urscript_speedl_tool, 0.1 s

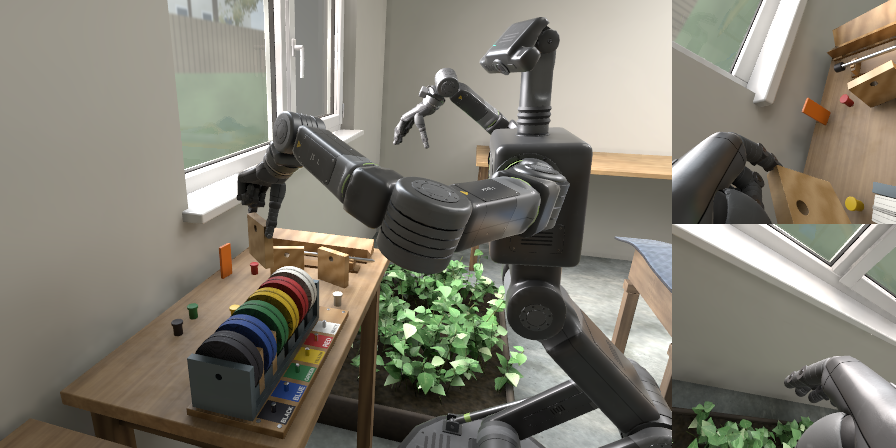R 254 229 1492, 0 100 0, -75 0 66, 96, tips 15 -12 123, 21 106 124, 4 106 125, -13 107 122, -28 104 102. L -149 289 839, -25 97 -7, 51 7 -86, 60, tips 15 5 125, 15 -95 126, 7 -45 62, -10 -43 56, -22 -42 51. Base. Camera 534, 0 33 94, 100 -1 0

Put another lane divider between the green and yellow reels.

speedl(in_tool([0.000, 0.000, 0.000, 0.00, 0.00, 0.00]), a=5) # right
rq_move(0) # right
set_thumb([0.000, 0.000, 0.000]) # right
set_index([0.000, 0.000, 0.000]) # right
set_middle([0.000, 0.000, 0.000]) # right
set_ring([0.000, 0.000, 0.000]) # right
set_little([0.000, 0.000, 0.000]) # right
speedl(in_tool([-0.063, 0.106, -0.038, -0.16, -0.04, -0.69]), a=5) # left
rq_move(136) # left
set_thumb([0.000, 0.000, 0.000]) # left
set_index([0.000, 0.000, 0.000]) # left
set_middle([0.000, 0.000, 0.000]) # left
set_ring([0.000, 0.000, 0.000]) # left
set_little([0.000, 0.000, 0.000]) # left
set_base([0.000, 0.000, 0.00])
